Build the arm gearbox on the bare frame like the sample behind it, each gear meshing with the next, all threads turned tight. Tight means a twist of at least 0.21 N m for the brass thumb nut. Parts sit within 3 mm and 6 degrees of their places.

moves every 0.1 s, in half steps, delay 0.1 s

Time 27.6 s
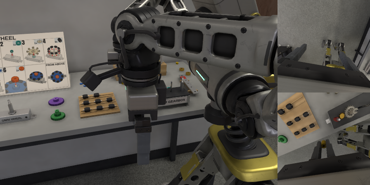C527 R486597458500600500600500506016e528519512 L501575341500600500492500600110e554521296

R495504502 L493502502 B529499465
B521500474
B506500486
R505496498 L508498496 B489500485
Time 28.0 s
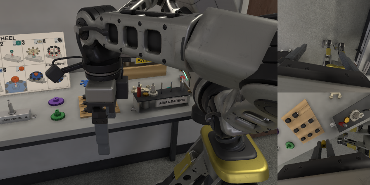C527 R480598466500600500600500497016e528519515 L483575347501600500501500600110e536521298

L506498500 B473500471
B460501454
R503500503 B452502442
R504500501 B449503436
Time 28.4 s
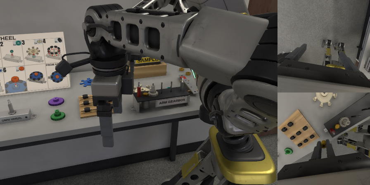C527 R499598473500600500599500486016e557519518 L491575355500600500511500599110e538521301

R503500499500502500500 B450503437
B456503444
B466502457
R496500499 B479501474
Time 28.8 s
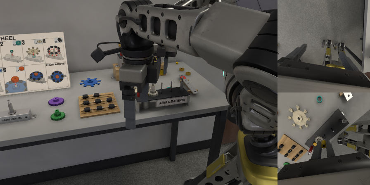C527 R533598482500600500595500468016e595519516 L504575367500600500529500596110e540521305

hold
L496502499
R496502501
R498500499500498500500
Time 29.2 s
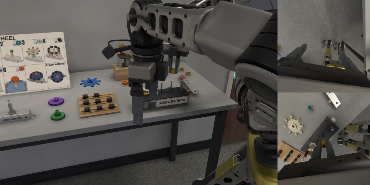C527 R538598482500600500594500465016e598519515 L505575369500600500532500595110e540521305

hold
hold
hold
R500510500
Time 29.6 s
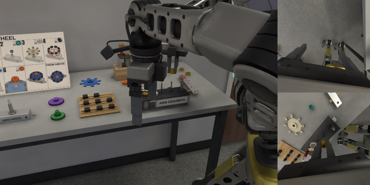C527 R538598482500600500594500466016e598519515 L505575369500600500532500595110e540521305

R500522500e490514511
R500526500e488520515
R498520499500498500500e491518512
R501512498e494510506
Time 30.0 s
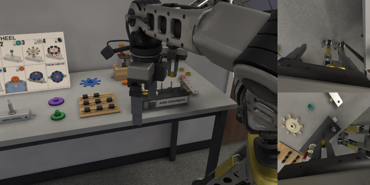C527 R538602482500600500594500467016e596522517 L505575369500600500532500595110e540521305

R501504498
hold
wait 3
R497500501
hold
